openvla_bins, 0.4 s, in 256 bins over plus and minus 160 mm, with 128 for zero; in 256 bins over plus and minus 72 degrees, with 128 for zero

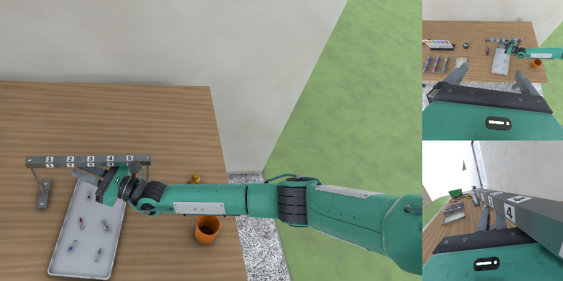R -344 77 882, -93 -36 -1, 27 -72 64, 14. L -287 174 377, -22 -21 95, 95 15 25, 110. Camera 902, 16 -62 -77

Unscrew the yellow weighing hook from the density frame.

123 127 128 128 128 128 33 128 128 128 128 128 128 255
